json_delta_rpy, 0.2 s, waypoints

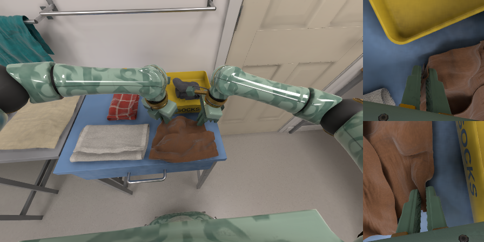R 482 -108 824, 0 27 -96, 100 0 0, 9. L 495 31 835, 11 -8 -99, -58 -81 1, 9. Base. Head -5 55. Camera 172 -6 1282, 57 -5 -82, -9 -100 0

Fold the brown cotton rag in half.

{"right": {"position": {"x": -5.2, "y": -3.9, "z": 18.5}, "rotation": {"roll": 0.2, "pitch": 0.0, "yaw": 0.4}, "grip": 0.05}, "left": {"position": {"x": -3.4, "y": 3.2, "z": 16.9}, "rotation": {"roll": -2.0, "pitch": -3.1, "yaw": -7.3}}, "base": {"forward": -0.2, "left": -0.3, "turn_left": 0.0}}
